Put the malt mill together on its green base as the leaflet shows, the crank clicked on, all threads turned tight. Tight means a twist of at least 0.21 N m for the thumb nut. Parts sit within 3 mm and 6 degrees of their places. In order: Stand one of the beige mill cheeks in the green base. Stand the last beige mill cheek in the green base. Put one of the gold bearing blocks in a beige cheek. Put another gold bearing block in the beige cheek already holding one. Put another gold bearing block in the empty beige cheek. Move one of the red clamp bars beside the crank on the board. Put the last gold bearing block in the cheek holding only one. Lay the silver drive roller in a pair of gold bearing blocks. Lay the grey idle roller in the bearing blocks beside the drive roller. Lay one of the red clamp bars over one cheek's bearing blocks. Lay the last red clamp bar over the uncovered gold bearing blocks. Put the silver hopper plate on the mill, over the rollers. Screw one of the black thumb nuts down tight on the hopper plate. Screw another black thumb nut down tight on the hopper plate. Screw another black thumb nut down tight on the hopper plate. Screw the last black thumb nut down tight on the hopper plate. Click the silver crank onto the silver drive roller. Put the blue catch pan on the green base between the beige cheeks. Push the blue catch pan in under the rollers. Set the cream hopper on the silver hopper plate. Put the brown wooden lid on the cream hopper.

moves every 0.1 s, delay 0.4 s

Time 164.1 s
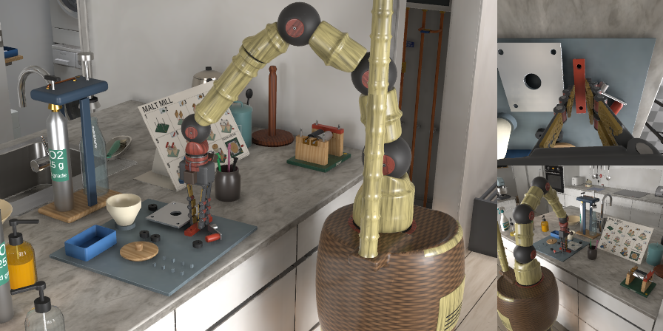C521 R468732755500600500589500454021e538587736

R502481500
R501485501
R501489501
hold
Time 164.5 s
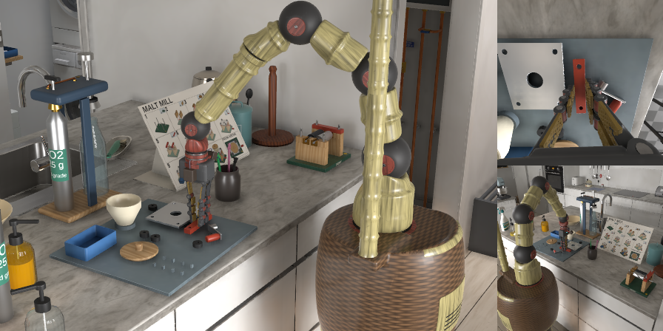C521 R468730755500600500589500454021e540586735

hold
hold
hold
R506489506500501500500
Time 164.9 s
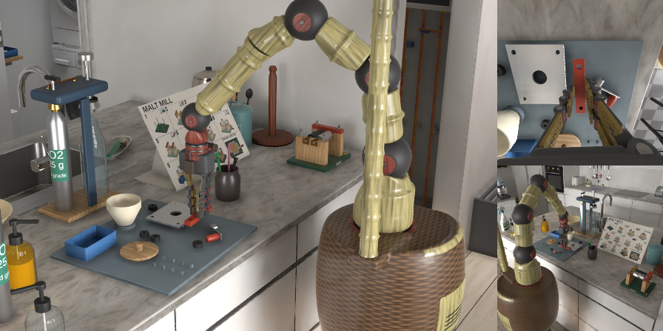C521 R468724755500600500589500454021e543584735

R511479513500503500500
R516467522500505500500
R522460529500507500500
R525453534500508500500
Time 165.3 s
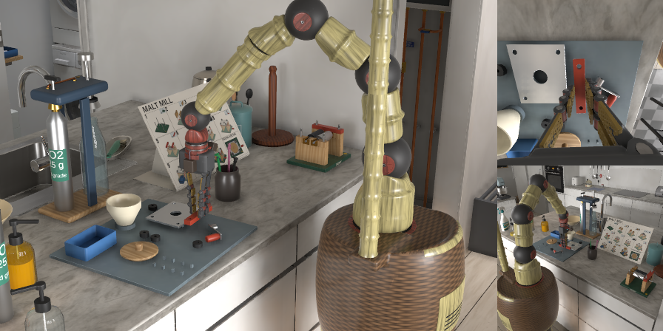C521 R468724755500600500589500454021e543583734

R526450536500510500500
R527449537500511499500
R527450538500512499500
R530457543501515499500
